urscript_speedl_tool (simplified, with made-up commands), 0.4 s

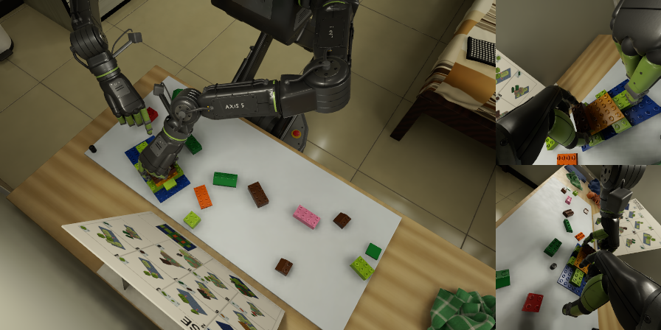R -267 779 541, 0 100 -1, 62 -1 -78, 56, tips 15 -2 124, 15 95 125, 6 44 74, -10 40 66, -22 39 59. L -198 804 403, 1 100 0, 78 -1 63, 38, tips 15 -11 124, 15 -84 126, 6 -45 63, -10 -43 56, -22 -42 51. Base. Camera 877, 3 89 46, 100 -3 0

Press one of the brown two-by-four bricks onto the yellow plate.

right: speedl(in_tool([0.002, 0.001, 0.000, 0.00, 0.00, 0.00]), a=5)
right: rq_move(105)
right: set_thumb([0.000, 0.000, 0.000])
right: set_index([0.000, 0.000, 0.000])
right: set_middle([0.000, 0.000, 0.000])
right: set_ring([0.000, 0.000, 0.000])
right: set_little([0.000, 0.000, 0.000])
left: speedl(in_tool([0.000, -0.001, 0.003, 0.00, 0.00, 0.00]), a=5)
left: rq_move(193)
left: set_thumb([0.000, 0.000, 0.000])
left: set_index([0.000, 0.000, 0.000])
left: set_middle([0.000, 0.000, 0.000])
left: set_ring([0.000, 0.000, 0.000])
left: set_little([0.000, 0.000, 0.000])
set_base([0.000, 0.000, 0.000])
